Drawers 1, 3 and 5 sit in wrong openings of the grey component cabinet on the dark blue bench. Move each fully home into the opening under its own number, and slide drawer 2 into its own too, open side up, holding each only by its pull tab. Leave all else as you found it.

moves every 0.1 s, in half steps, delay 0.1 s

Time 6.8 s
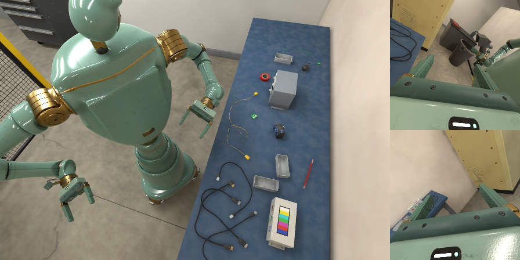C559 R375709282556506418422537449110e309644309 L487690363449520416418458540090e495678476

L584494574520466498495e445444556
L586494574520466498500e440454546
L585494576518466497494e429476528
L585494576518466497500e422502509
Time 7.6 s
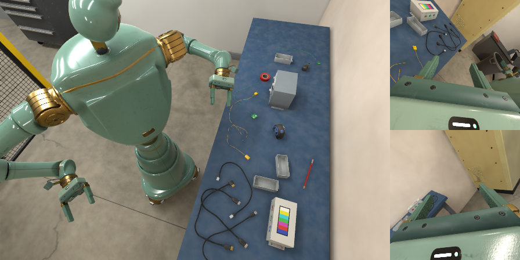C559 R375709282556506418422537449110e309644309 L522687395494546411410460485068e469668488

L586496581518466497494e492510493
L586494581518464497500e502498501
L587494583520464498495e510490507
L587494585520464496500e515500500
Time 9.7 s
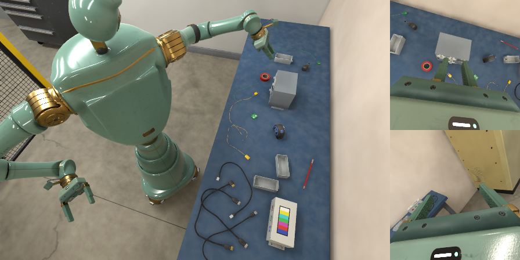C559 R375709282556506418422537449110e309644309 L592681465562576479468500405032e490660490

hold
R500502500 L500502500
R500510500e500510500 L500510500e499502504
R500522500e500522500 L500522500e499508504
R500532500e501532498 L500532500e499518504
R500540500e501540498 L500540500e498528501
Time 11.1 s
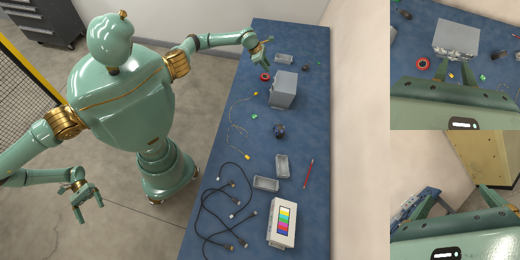C559 R375731282556507418422537450110e310666308 L592703465561576480468501405032e488675489

R500538500e504538495 L498538499e499532496
R500536500e504538495 L500536500e499530496
R500540500e504540495 L500540500e499532496
R500538500e504540493 L500538500e497534495
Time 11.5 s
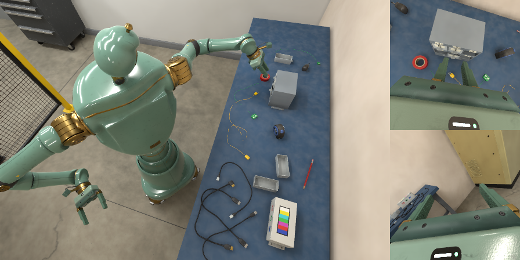C559 R375739282556507418422537450110e311674307 L592711465561576480468501405032e488682489

R500542500e504544493 L500542500e498536493
R500544500e507546492 L500544500e498538493
R500544500e507546492 L500544500e498536493
R500546500e506546494 L500546500e496536493
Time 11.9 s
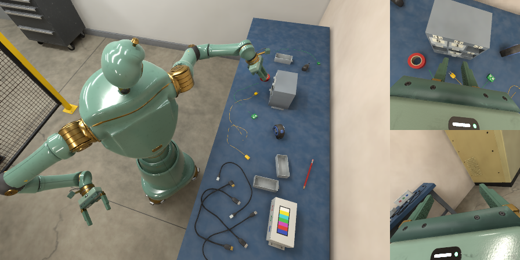C559 R375748282556507418422537450110e312683305 L592720465561576480468501405032e488689487

R500540500e506542495 L500542500e496532493
R500536500e504538495 L499538502e497528495
R500532500e505536489 L499532502e497526495
R500526500498500499500e506530487 L498526501498500499500e497522495
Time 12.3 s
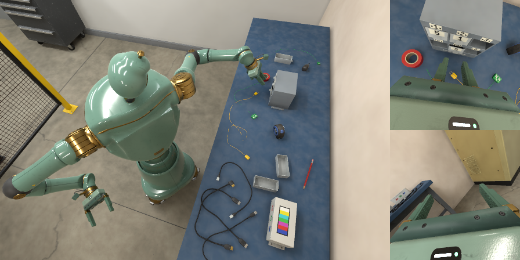C559 R375757282556507418422537450110e313691304 L592729465561576480468501405032e487696486

R500514500e504518493 L498514499e497510497
Le500498500
L499502502
hold
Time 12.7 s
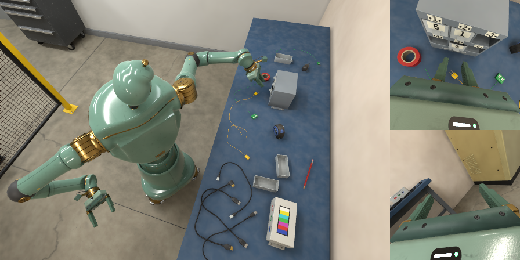C559 R375760282556506418422536449110e314696302 L591732465562576479468500405032e486699485

hold
hold
L509516497e512520495
Re497500503 L521534492e520540483
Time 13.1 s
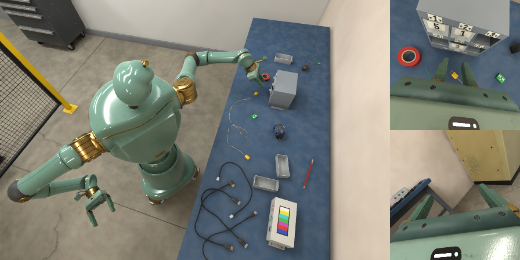C559 R375760282556506418422537449110e314696302 L592732465562576479468500405032e486698485

L531546489e528558477
L531546487e530548478
L531534487e532528483
L529518488502500501500
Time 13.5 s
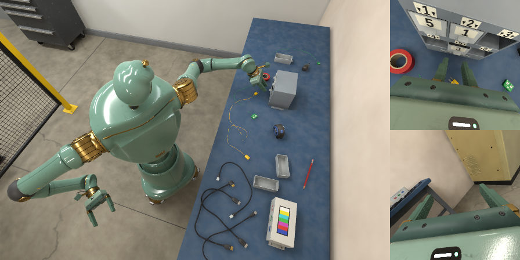C559 R375760282556506418422536450110e314696303 L598742462561576479468500405032e492708481

L521506492
L514502496
L509500499
L504500499
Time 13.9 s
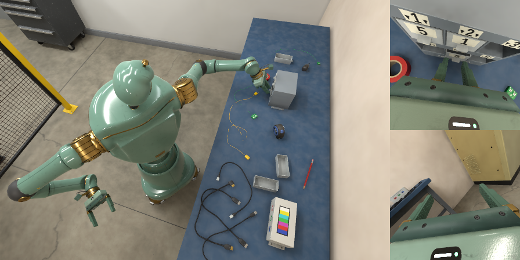C559 R375760282556506418422537450110e314696303 L602743461561576480468500405032e496709480

L502500499
L500498500500500500468
L500500500
hold
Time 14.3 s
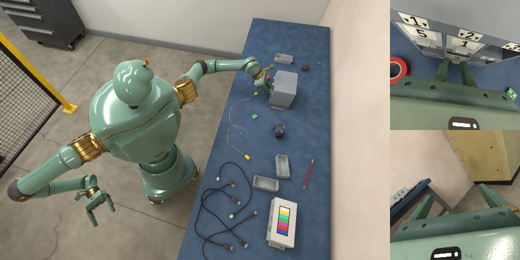C559 R375760282556506418422537450110e314696303 L603743461561576480468500405017e497709480

L500500500
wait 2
L479500506
L458500514
L435500522
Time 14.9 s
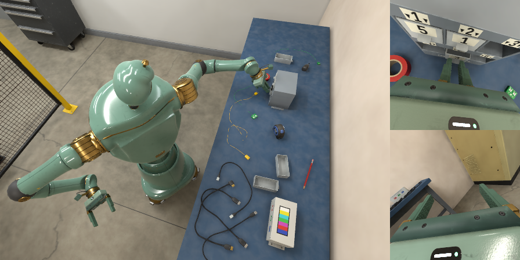C559 R375760282556506418422536450110e314696303 L600743461562576480468501405017e496709480

L425500525
L416500529
L414498528
L415492518e418506494
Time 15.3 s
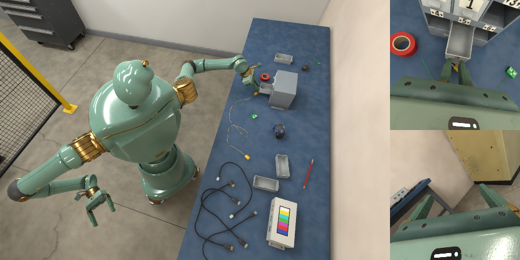C559 R375760282556506418422536450110e314696303 L584743467562576480468501405017e481709482

L424480504e427516486
L443462474e453508490
L467448452e482500497
L488448444e507510498
